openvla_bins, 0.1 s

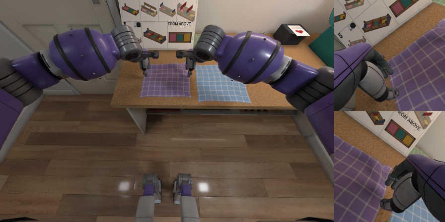R 107 -196 541, 0 46 89, 1 -89 46, 31, tips 15 24 124, 21 69 125, 4 70 125, -13 70 122. L -100 -199 543, 0 45 89, -1 89 -45, 31, tips 15 -24 124, 21 -70 125, 4 -70 125, -12 -71 121. Base. Head 0 62. Camera 444, 0 -47 -88

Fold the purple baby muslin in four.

125 131 140 128 128 128 82 128 128 128 128 128 128 128 128 128 128 128 128 127 131 139 128 128 128 83 128 128 128 128 128 128 128 128 128 128 128 128 128 128 128 128 128
